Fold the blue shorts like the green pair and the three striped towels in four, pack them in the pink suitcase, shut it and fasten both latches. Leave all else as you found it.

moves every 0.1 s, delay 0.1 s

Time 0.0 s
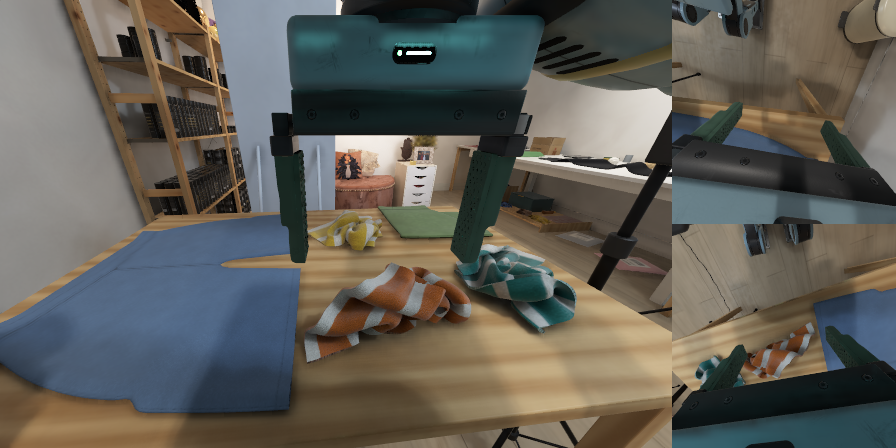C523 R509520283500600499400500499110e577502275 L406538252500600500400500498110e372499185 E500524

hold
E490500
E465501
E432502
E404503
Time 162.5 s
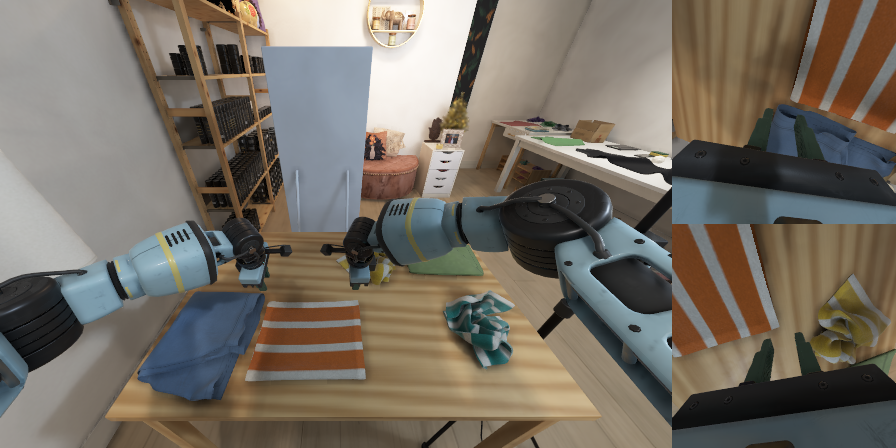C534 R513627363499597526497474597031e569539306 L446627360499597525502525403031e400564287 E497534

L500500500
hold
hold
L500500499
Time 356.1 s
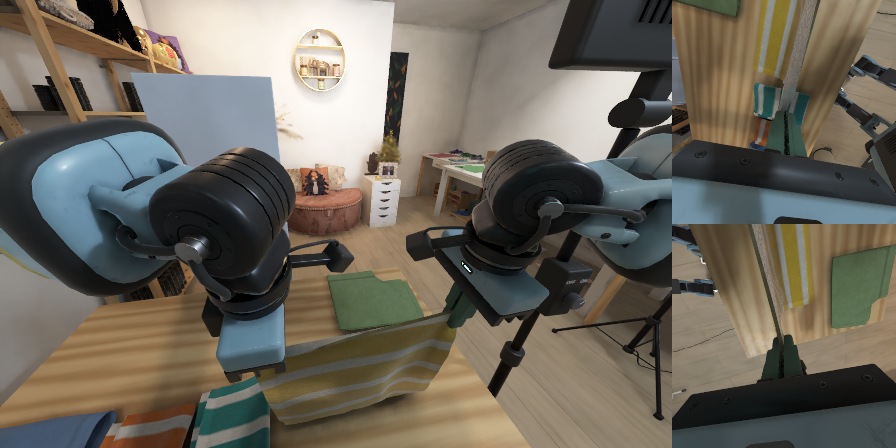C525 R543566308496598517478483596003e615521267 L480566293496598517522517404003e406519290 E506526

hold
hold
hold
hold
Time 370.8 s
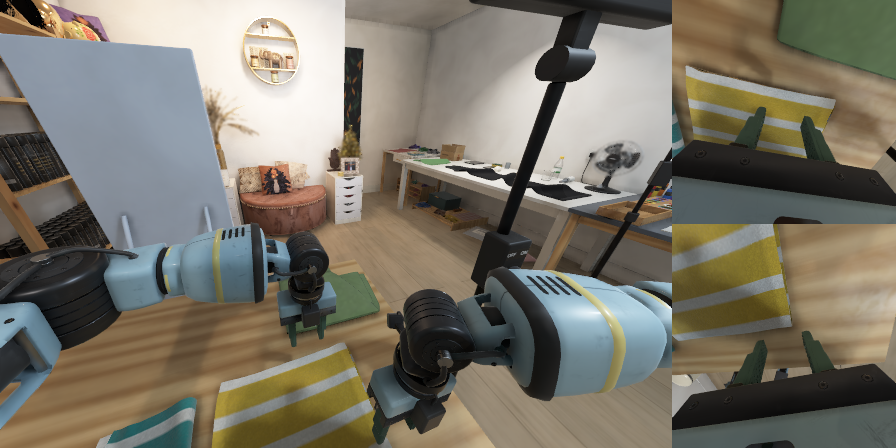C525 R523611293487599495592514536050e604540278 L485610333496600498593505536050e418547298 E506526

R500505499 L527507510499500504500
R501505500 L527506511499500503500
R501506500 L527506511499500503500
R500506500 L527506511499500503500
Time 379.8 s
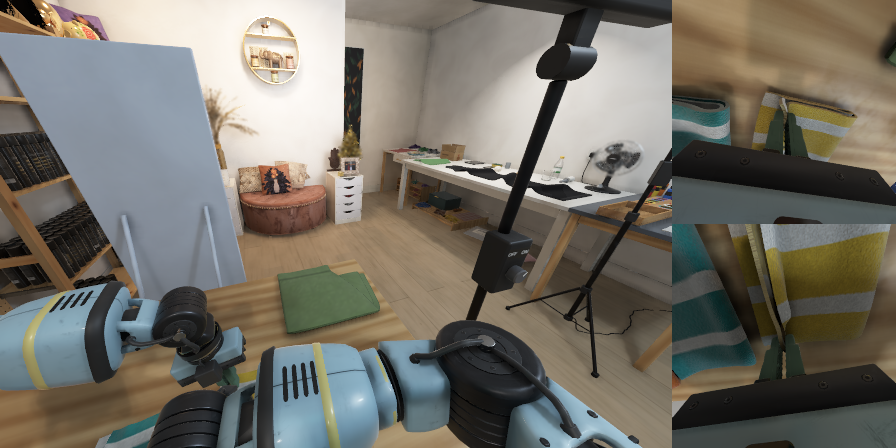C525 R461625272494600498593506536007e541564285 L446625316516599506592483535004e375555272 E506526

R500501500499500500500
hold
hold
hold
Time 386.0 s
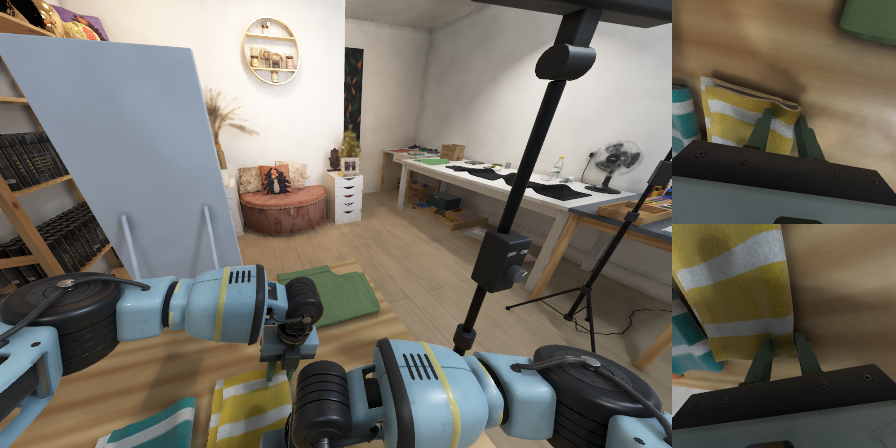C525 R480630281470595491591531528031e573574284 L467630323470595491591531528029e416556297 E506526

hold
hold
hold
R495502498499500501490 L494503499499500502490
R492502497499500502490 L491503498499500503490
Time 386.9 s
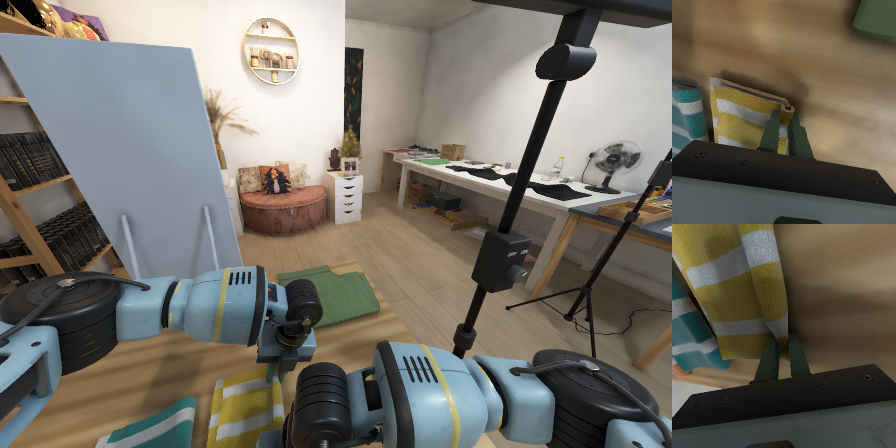C525 R478630281467594491590535527011e574575284 L465630323467594490590534528011e417556297 E506526

R500503499500499499495 L498503501500500500494
R500503499500499499495 L498503501500500500494
R500503499500500499495 L499503501500500500495
hold
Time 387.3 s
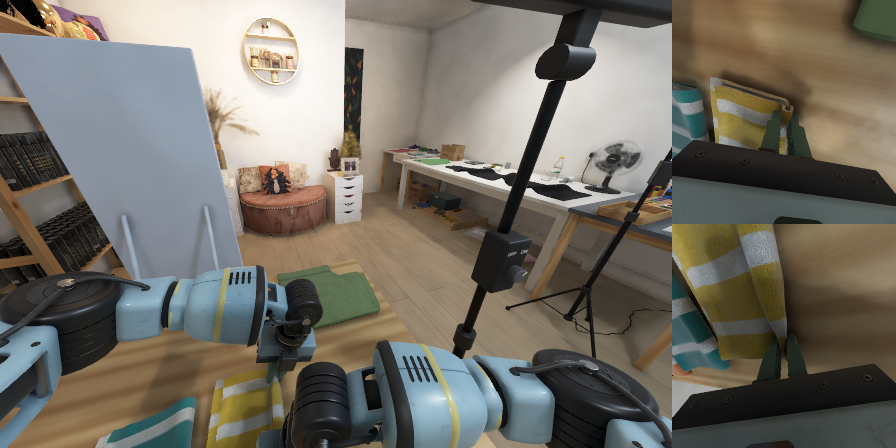C525 R478630281467594491590534528010e573575284 L465630323467594490590534527011e417556297 E506526

R500503499499500500500
hold
hold
R499496499500499498500 L497496500500499498500
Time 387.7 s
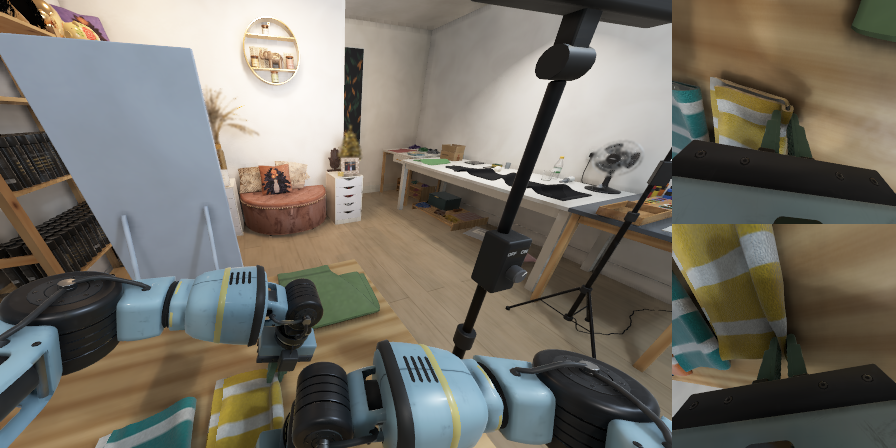C525 R478630281467594491590535527010e574575284 L465630323467594490590534527011e417556297 E506526

R497489498500499496500 L495489500501499497500e489490498
R495484498501500495500 L494484500501500496500
R496482498501500496500 L495482499501500496500
R497482498501500497500 L497482499501500496500
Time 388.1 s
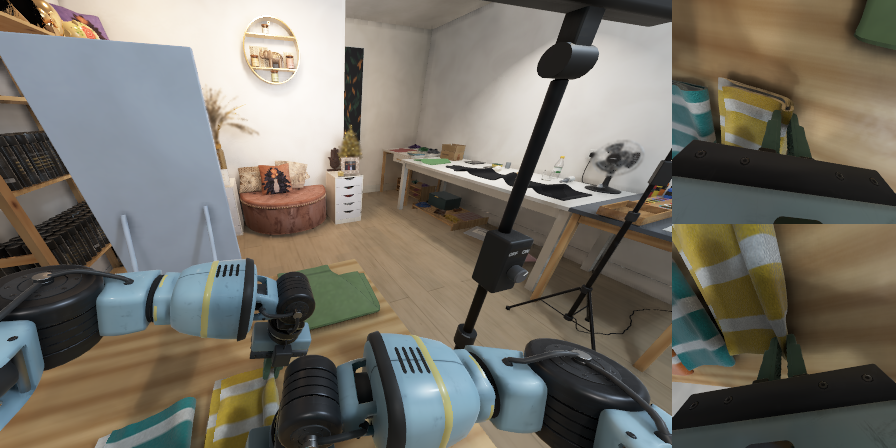C525 R476624280472596492591530528010e571572285 L463624322472595491591530528010e413553296 E506526

R497482499501500496500 L496482499501500496500
R496479499502499494500 L495479499502499495500
R495477499502498493500 L493477499502498494500
R496476499502498493500 L492476498502498493500
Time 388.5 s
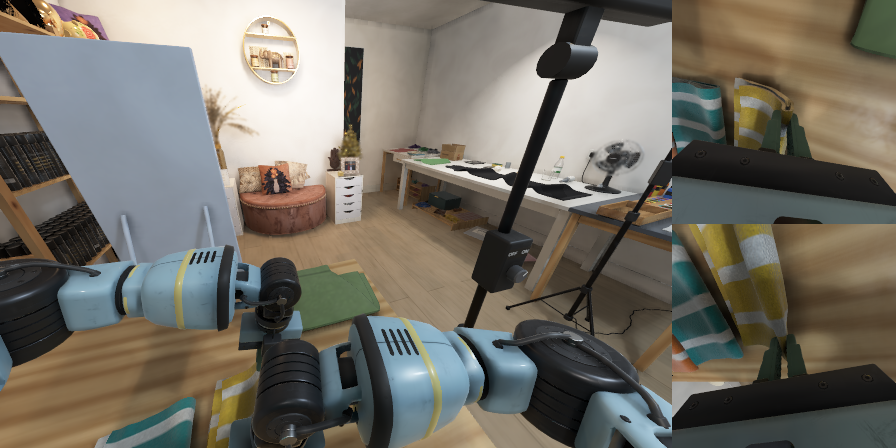C525 R475615279480598494593521530009e563564288 L461615321479598493593522530010e404548293 E506526

R497476499502498493500 L493475498502498493500
R496475499502497493500 L493475498502497493500
R496475499502497492500 L493476498502497493500
R496475499503498492500 L492476498503498493500
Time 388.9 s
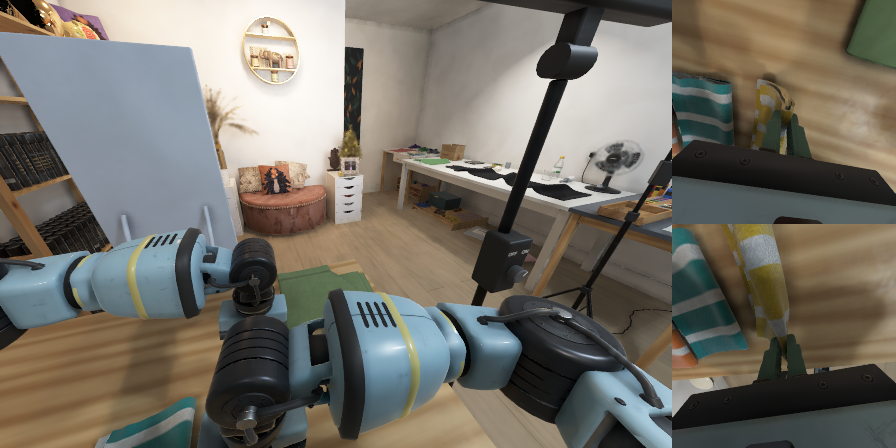C525 R473605279489599496594512533009e558557288 L458605320489599496593512534010e397545290 E506526

R497476499503498493500 L493476497502498493500
R500475498502496495500 L495474496502497495500e487487490
R504474497501495497500 L498474495501495497500
R506473496500495498500 L499473494501495498500
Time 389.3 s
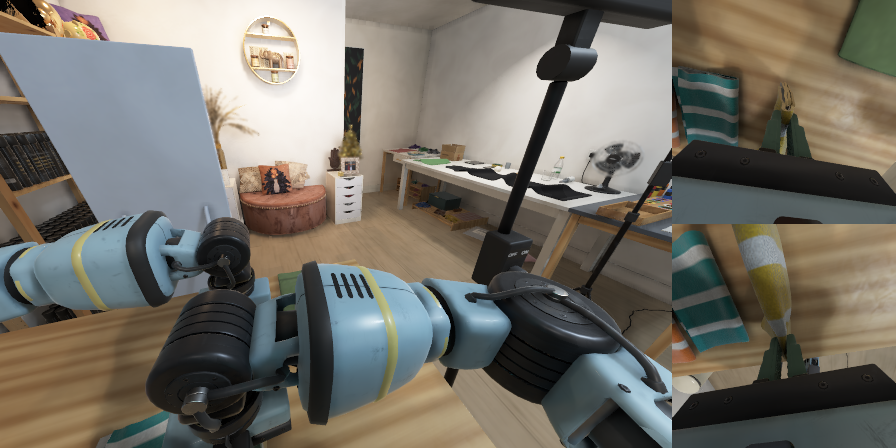C525 R473594278498600500592502539009e551547288 L456594319498600500592502539010e389540284 E506526

R506474496500496499500 L499474493500495499500
R505472497501495498500 L498472494501495499500
R505475496501495498500e501477498 L498475494500495499500
R503484497e500481498 L499484496500497499500
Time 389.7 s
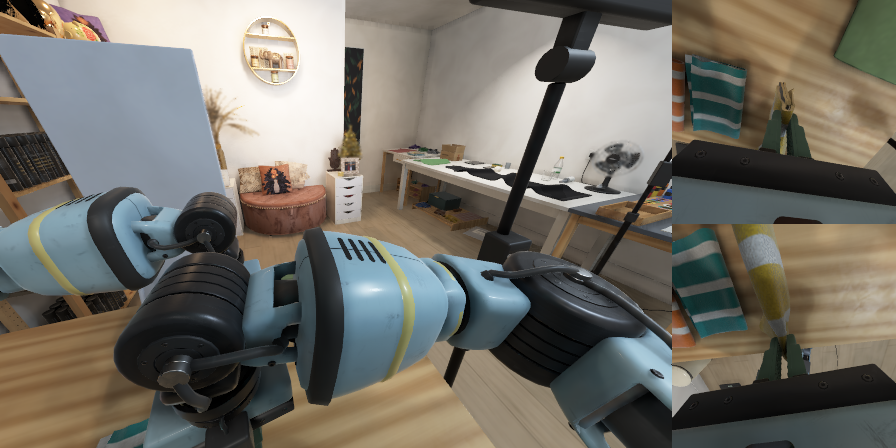C525 R475582276500600500589500545009e551539288 L455582316500600500589500545010e387536282 E506526

hold
hold
hold
hold
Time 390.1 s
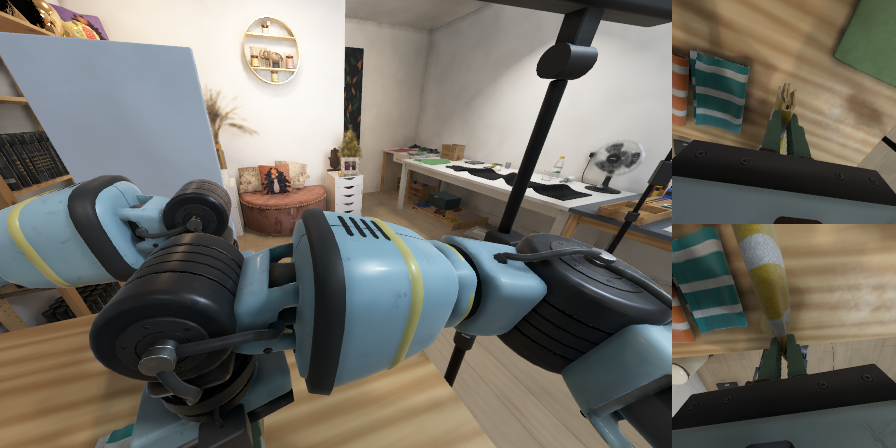C525 R475580276500600500589500545009e552536287 L455580315500600500589500546010e387535282 E506526

hold
hold
hold
hold
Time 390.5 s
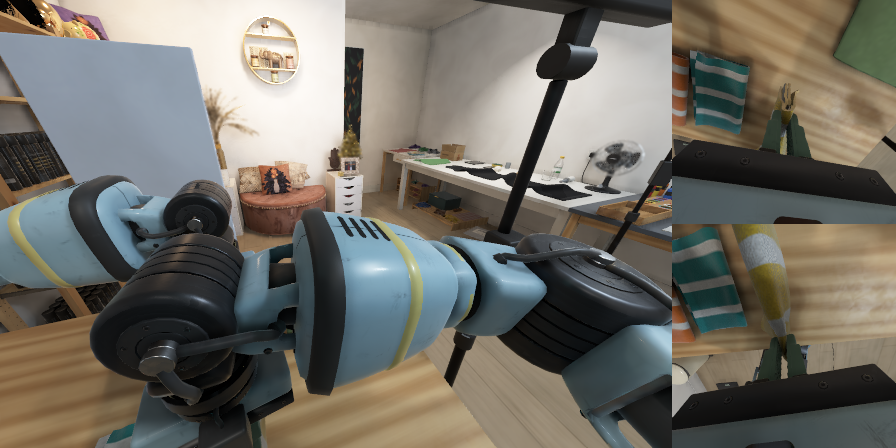C525 R475580276500600500589500545009e552536287 L455580315500600500589500546010e387535282 E506526

hold
hold
hold
hold
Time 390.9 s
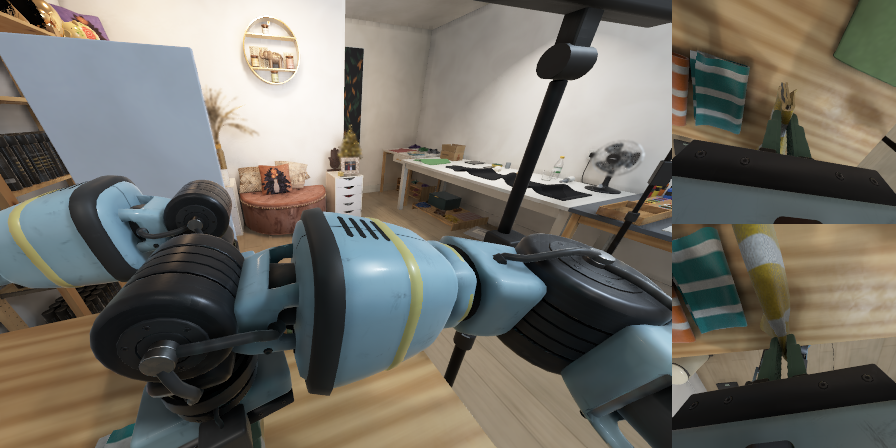C525 R475580276500600500589500545009e552536287 L455580315500600500589500546010e387535282 E506526

hold
hold
hold
hold
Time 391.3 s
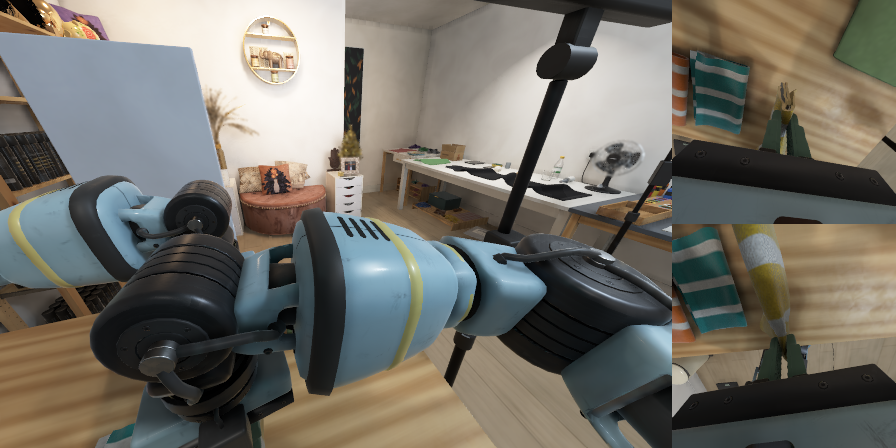C525 R475580276500600500589500545009e552536287 L455580315500600500589500545010e387535282 E506526

hold
hold
hold
hold
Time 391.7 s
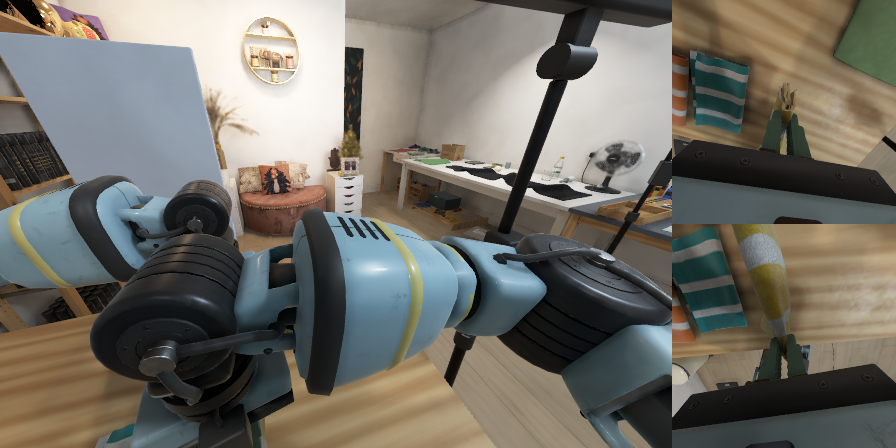C525 R475580276500600500589500545009e552536287 L455580315500600500589500545010e387535282 E506526

hold
hold
hold
B496499499
B485496495
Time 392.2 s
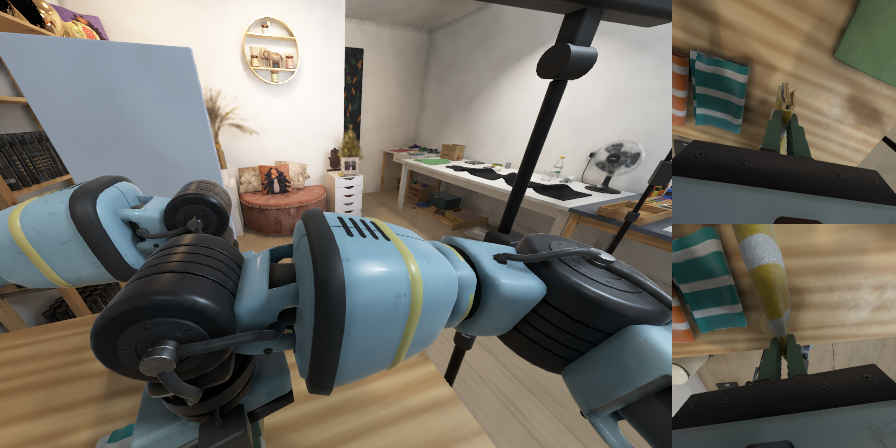C525 R475580276500600500589500545009e552536287 L455580315500600500589500545010e387535282 E506526

B470493491
B456490487
B447488484
B442487483
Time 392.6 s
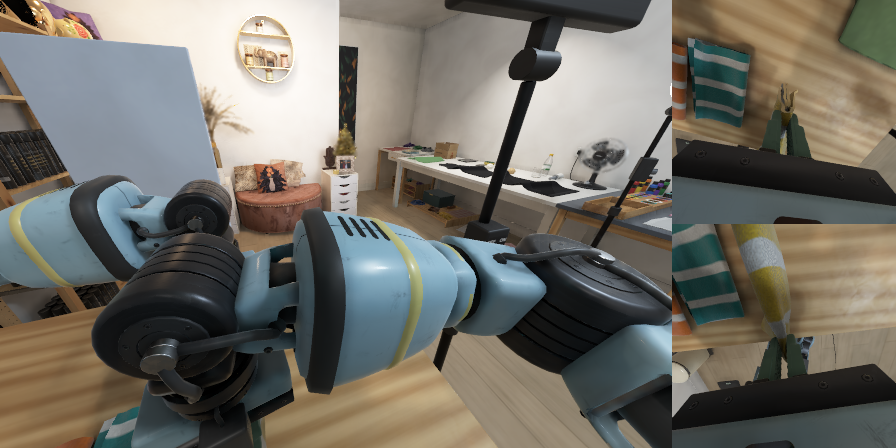C526 R475580276500600500589500545009e552536286 L455581315500600499589500546010e387535281 E506526

B443487483
B449488485
B459490487
B472493491
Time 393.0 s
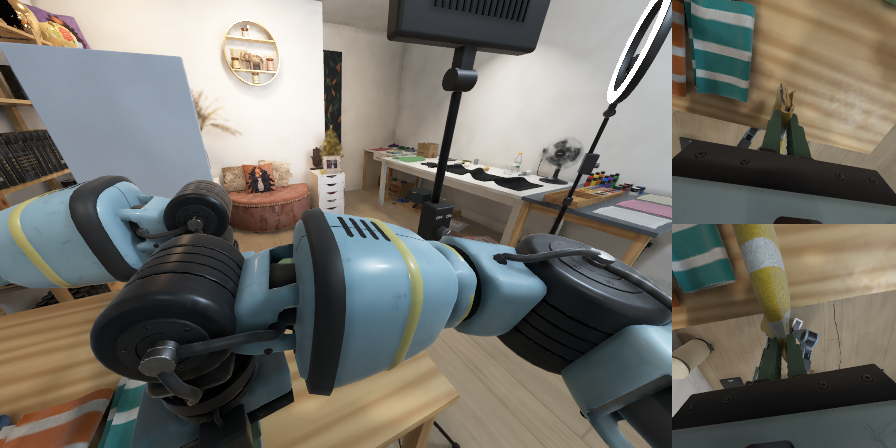C525 R475580276500600501589500546009e552536286 L455580315500600500589500546010e388535281 E506526

B487497496
B498499498
B502500496
B502500491
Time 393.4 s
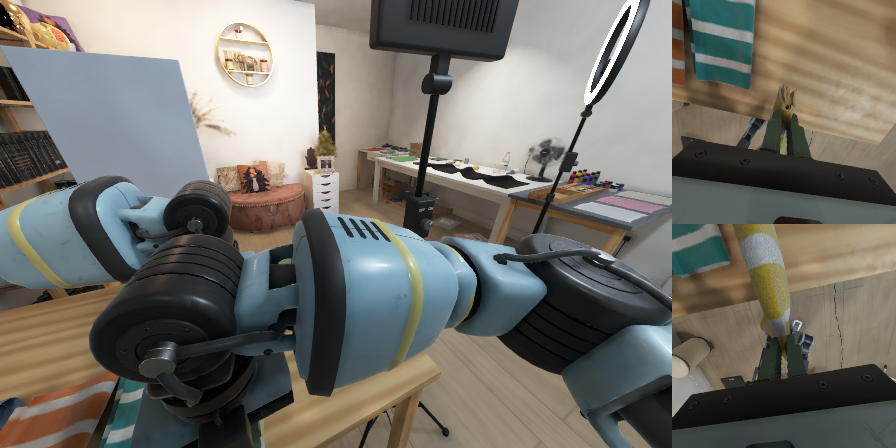C525 R475580276500600500589500546009e552536287 L455580315500600500589500546010e388535282 E506526

B500500486
B499499481
B499499478
B500498474
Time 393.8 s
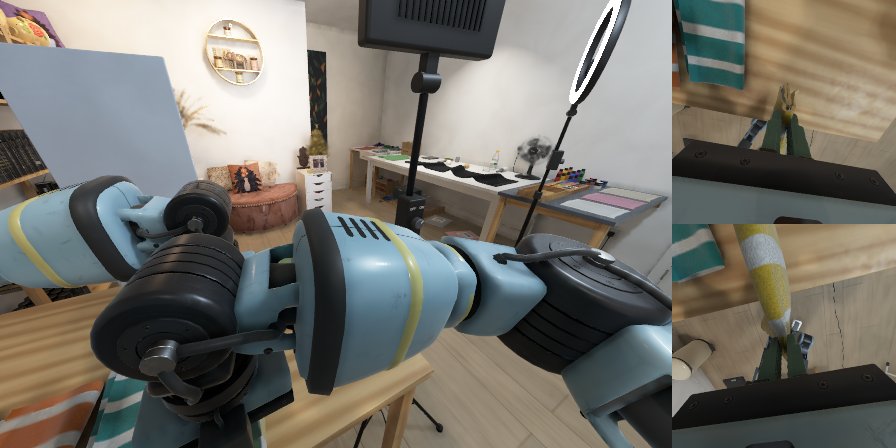C525 R475580276500600500589500546009e552536287 L455580315500600500589500546010e387535282 E506526

B500498469
B500498465
B500499462
B500498458
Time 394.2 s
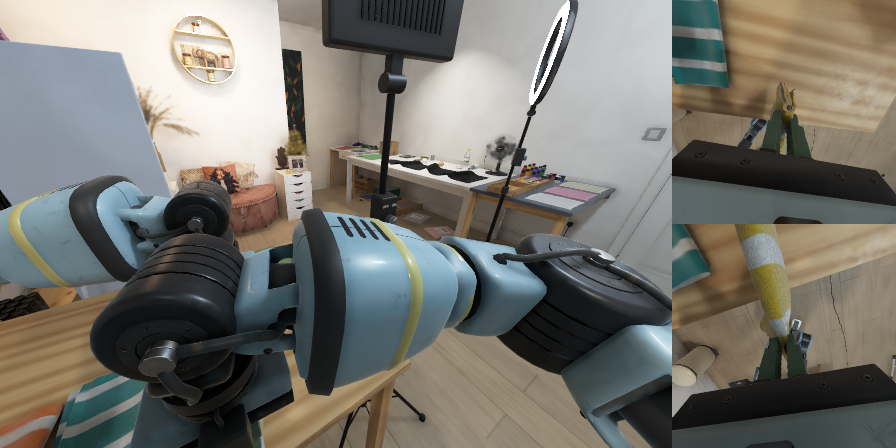C525 R475580276500600500589500546009e553536286 L455580315500600500589500546010e389535284 E506526

B499498454
B499498450
B500498447
B500497443
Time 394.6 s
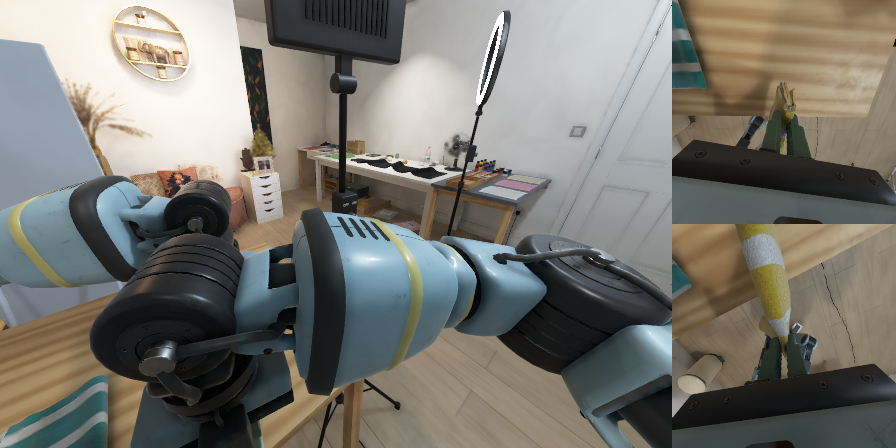C525 R475580276500600500589500546009e554536286 L455580315500600500589500546009e389535284 E506526

B500497440
B500497437
B500497434
B500497431
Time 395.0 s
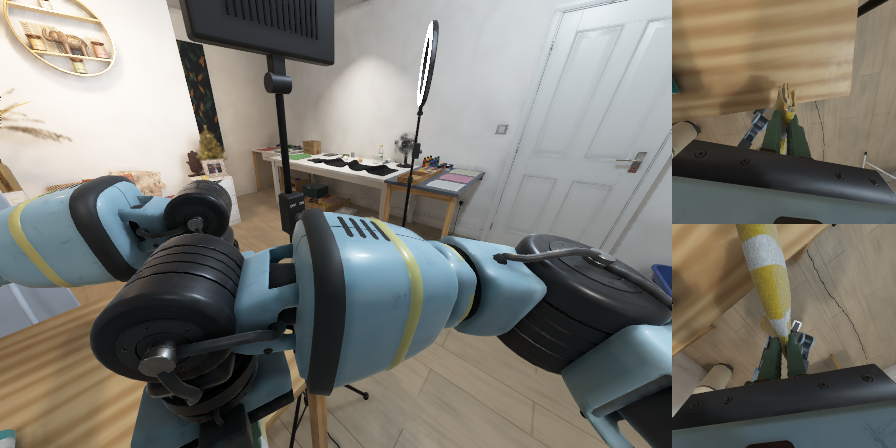C525 R475580276500600500589500546009e554536286 L455580315500600500589500546009e390535285 E506526

B500497429
B500497427
B500497424
B500496421
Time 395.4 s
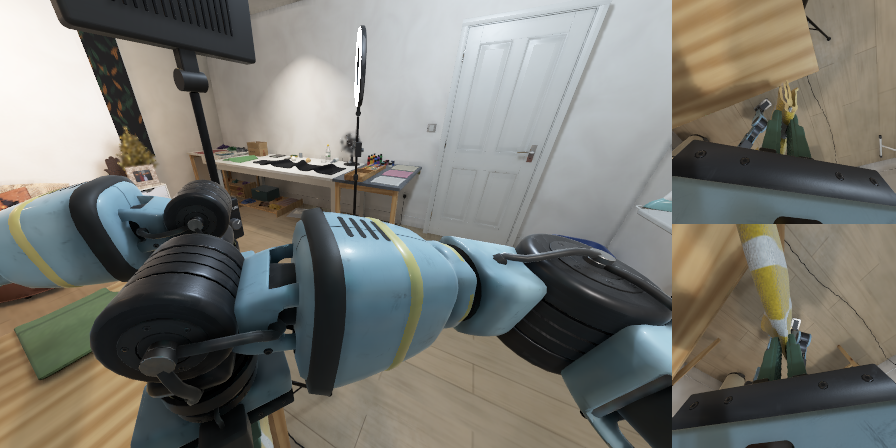C525 R475580276500600500589500546009e552536287 L455580315500600500589500546009e387535282 E506526

B500496419
B500496418
B499496417
B499496416
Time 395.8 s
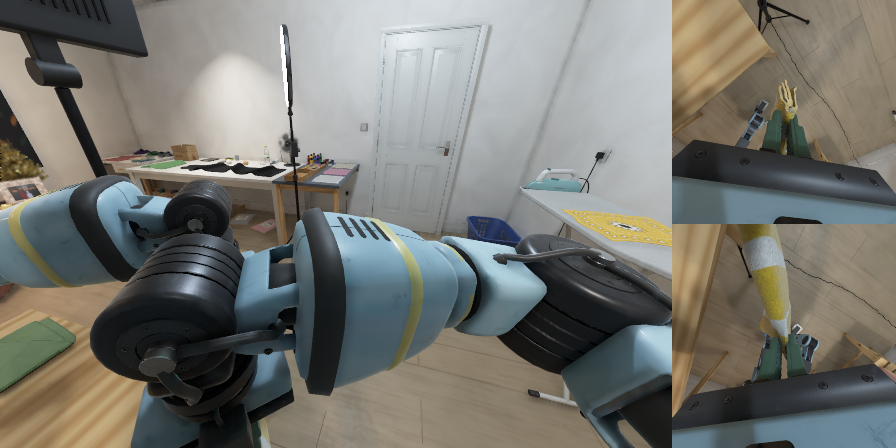C525 R475580276500600500589500546009e552536287 L455580315500600500589500546009e387535282 E506526

B500497413
B500497412
B500496412
B500496413
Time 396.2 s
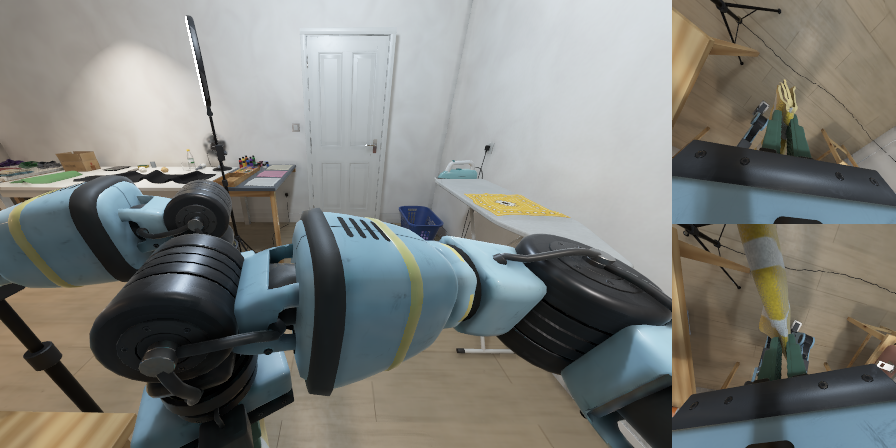C525 R475580276500600500589500546009e552536287 L455580315500600500589500546009e387535282 E506526

B500496412
B500496411
B500496410
B499496412
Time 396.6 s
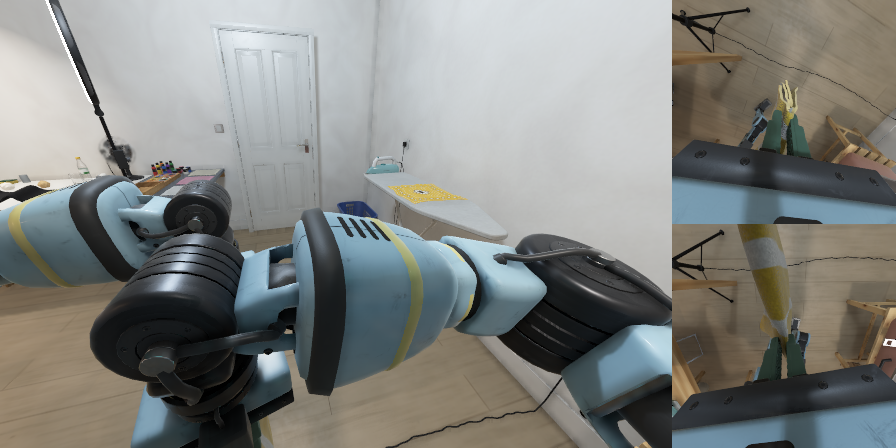C525 R475580276500600500589500546009e552536287 L455580315500600500589500546009e387535282 E506526

B499496413
R500499499500501500500 B500496413
B500496414
B500496415
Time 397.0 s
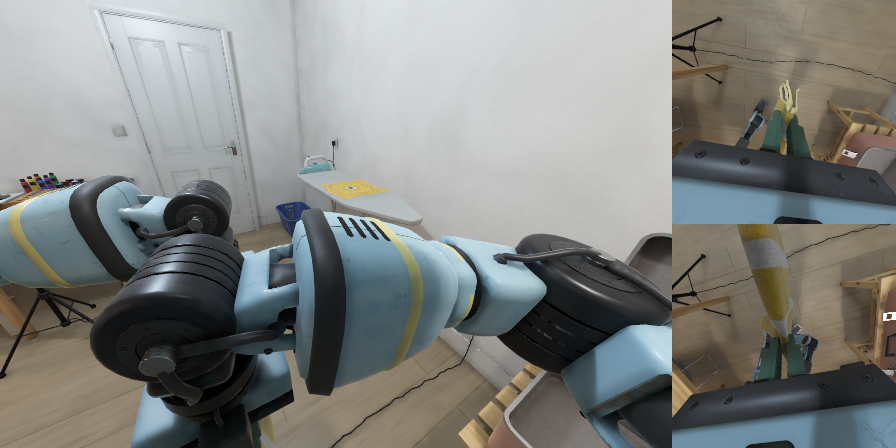C525 R475580276500600500589500546009e555536286 L455580315500600500589500546009e390535286 E506526

B500496416
B500496418
B500496421
B500497423
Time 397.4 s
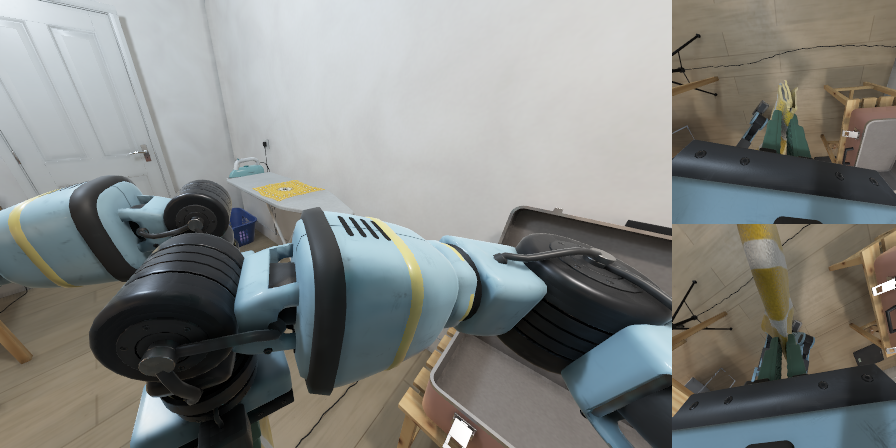C525 R475580276500600500589500546009e554536286 L455580315500600500589500546009e390535285 E506526

B500497424
R500500500 B499497426
B499497428
B500497431
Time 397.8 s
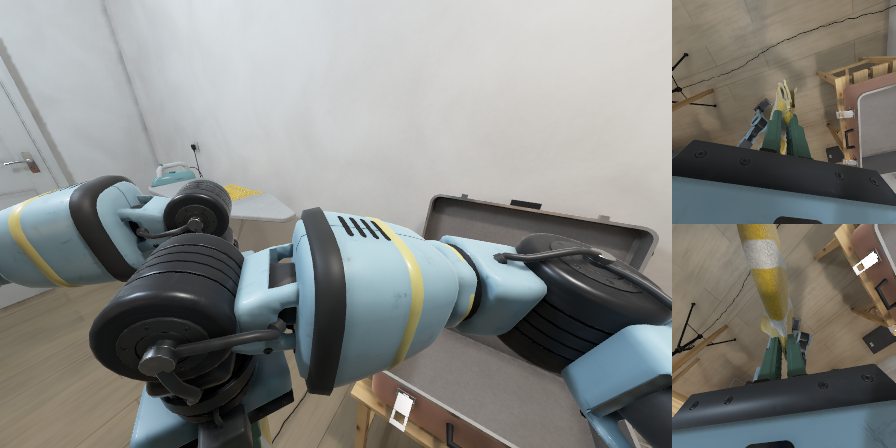C525 R475580276500600500589500546009e552536287 L455581315500600500589500546009e387535282 E506526

B500497434
B500497438
B500497441
B500497444
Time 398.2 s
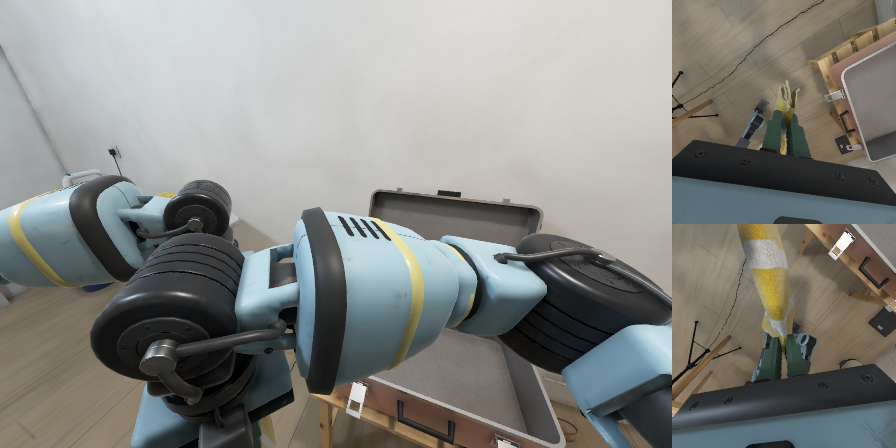C526 R475580276500600500589500546009e552536287 L455581315500600500589500546009e387535282 E506526

B500498447
B500498450
B500498454
B500498458
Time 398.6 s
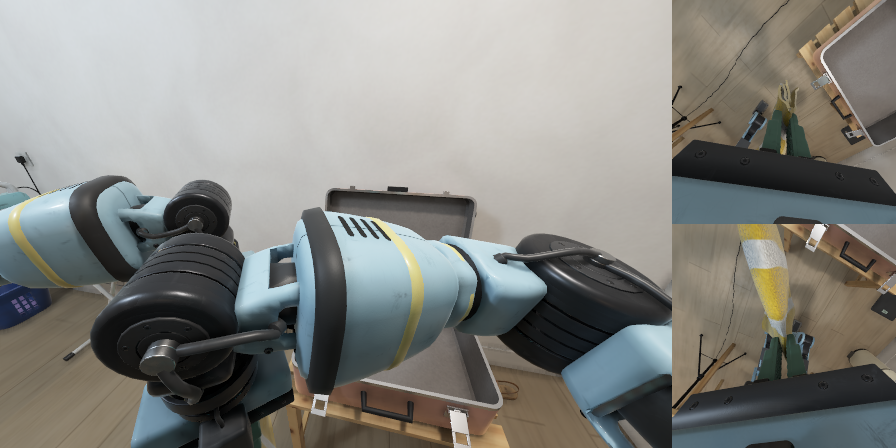C525 R475580276500600500589500546009e552536287 L455580315500600500589500546009e387535282 E506526

B500498463
B500498466
B500499470
B500499474
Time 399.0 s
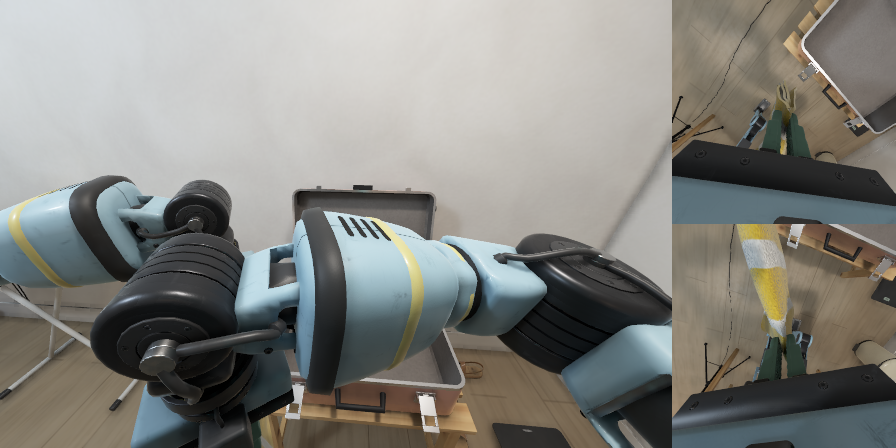C525 R475580276500600500589500546009e553536287 L455580315500600500589500546009e388535283 E506526

B500499479
B500499483
B500500487
B500500491
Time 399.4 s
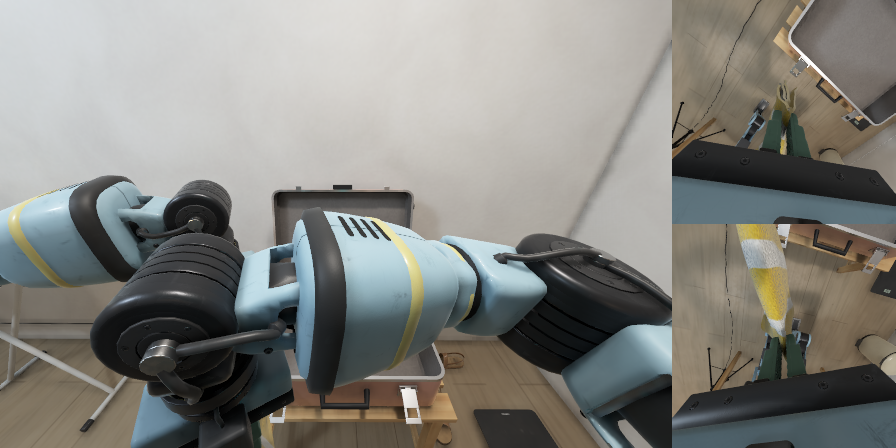C525 R475580276500600500589500546009e552536287 L455580315500600500589500546009e387535282 E506526

B500500495
hold
hold
hold
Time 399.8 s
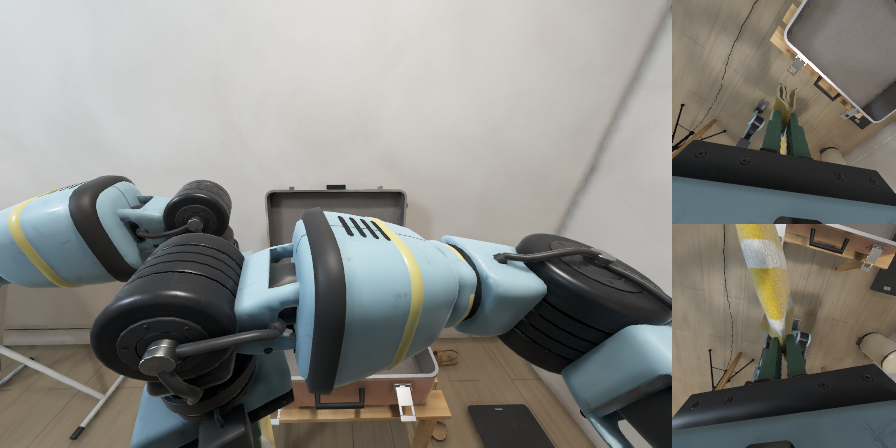C525 R475580276500600500589500546009e552536287 L455580315500600500589500546009e387535282 E506526

hold
hold
R515499507500494500500 L507499502500494500500
R531498514499488501500 L513498504500488501500
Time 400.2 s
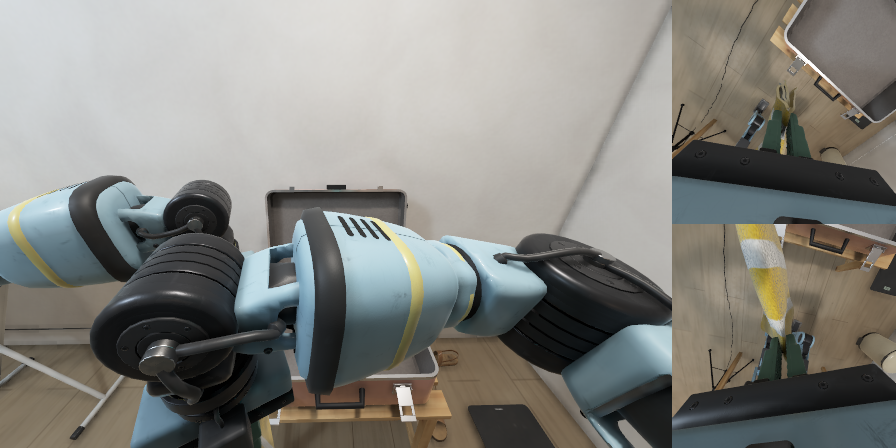C525 R475580276500600500589500546009e552536287 L455580315500600500589500546009e387535282 E506526

R538498518499485502500 L518498506499485502500
R537499518499485501500 L518498505499484502500
R535498519499484500500 L516498504500484501500
R534498519499484500500 L516498503500484501500
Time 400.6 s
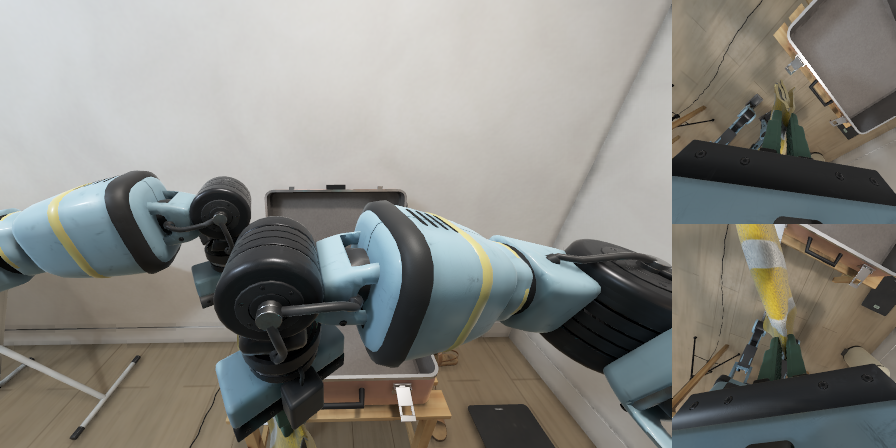C525 R489579283498600499578502562009e566539288 L461580317498600498578503563009e394533286 E506526

R535498519499484501500e536497494 L517499503499484501500
R535498520499484501500e536493492 L519499503499484501500
R534498521499484501500e531497492 L519498502499484501500
R532498520498484500500 L519498501499484501500
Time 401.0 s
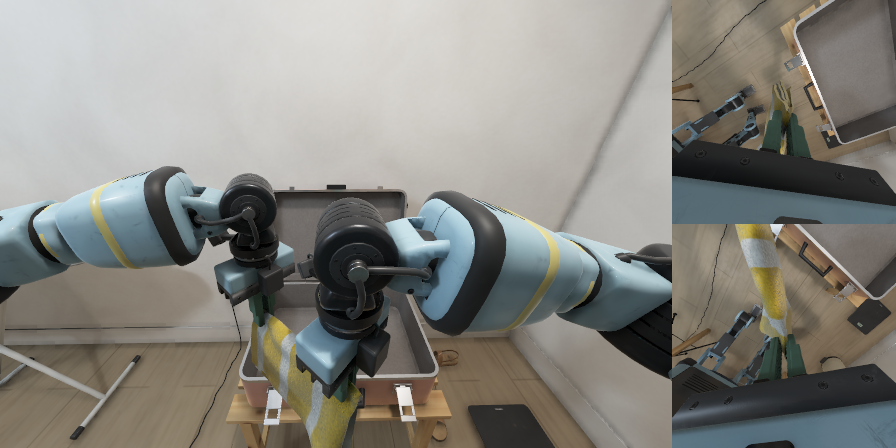C525 R506578293497600497559504580009e585538285 L470579319497600496559505581009e403532291 E506526

R532498521498484500500 L519498501499484500500
R532498522499484500500e523496491 L520498501499484500500
R531499522499484500500e522491490 L521498501499484501500
R530498522499484500500e517495492 L522498500499485501500
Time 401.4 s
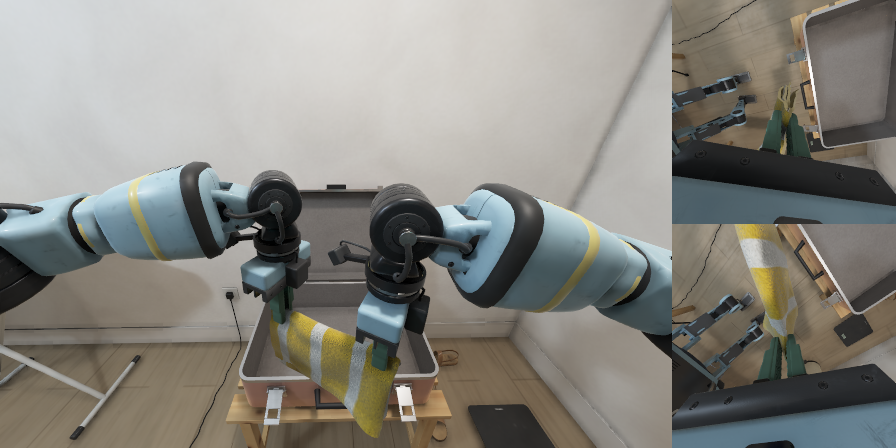C525 R518578301498600494542506591009e593539283 L477578319498600494541507591009e409531293 E506526

R530498522499484500500e514502494 L522498500499485500500
R528498521499485500500e511502495 L521498500499485500500
R517499513499490500500 L514499500500490500500
R506499505
